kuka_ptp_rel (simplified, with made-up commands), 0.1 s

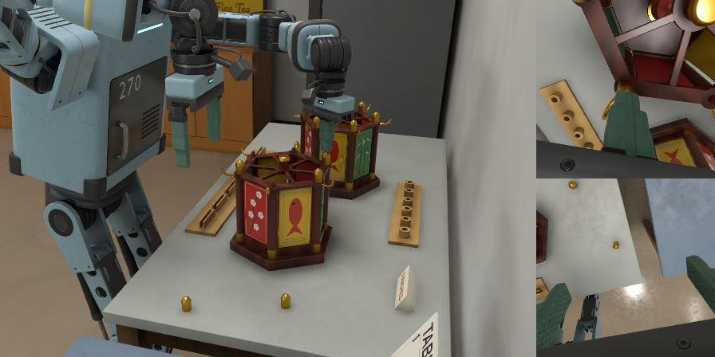R joints -17 128 27 105 121 -77 29, 412 -381 371, 0 0 -100, 0 -100 0, 110. L joints 98 6 -87 64 87 -92 -65, 540 17 240, 0 0 -100, -85 53 0, 0. Torso joints 508. Base. Camera 765 -1131 690, -27 87 -42, 95 30 0

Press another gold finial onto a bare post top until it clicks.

R: PTP_REL {A1 -0.11, A2 0.05, A3 0.02, A4 -0.08, A5 0.02, A6 0.03, A7 -0.04}
L: PTP_REL {A1 -0.04, A2 -0.05, A3 -0.02, A4 -0.15, A5 0.01, A6 0.02, A7 -0.09}
L: GRIP(0.2)
